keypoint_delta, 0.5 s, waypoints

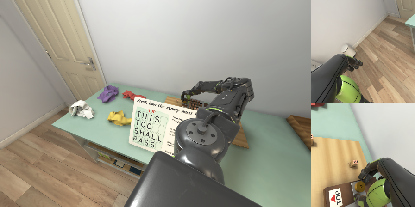R 251 558 684, 1 100 -2, -42 2 91, 32, tips 15 23 124, 24 71 125, 6 70 126, -10 40 66, -21 39 60. L -571 242 -69, 0 100 0, 87 0 -50, 96, tips 15 12 123, 21 -106 124, 4 -106 125, -13 -107 122, -28 -104 102. Base. Head -60 40. Camera 616, 0 65 76, 100 0 0

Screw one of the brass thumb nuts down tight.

R500503500514499506483499496t500500500i500501501m500500500r500500500l500500500 L500500500 B500500500 E501500
